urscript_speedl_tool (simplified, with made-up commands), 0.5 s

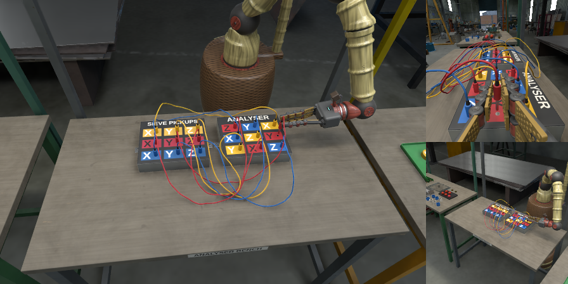R 287 688 715, -98 18 -11, -11 0 99, 13. Base. Camera 809, 2 75 66, 100 -3 0

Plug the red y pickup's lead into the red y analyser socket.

speedl(in_tool([-0.033, 0.000, 0.008, 0.00, 0.00, 0.00]), a=5)
rq_move(255)
set_base([0.000, 0.000, 0.000])
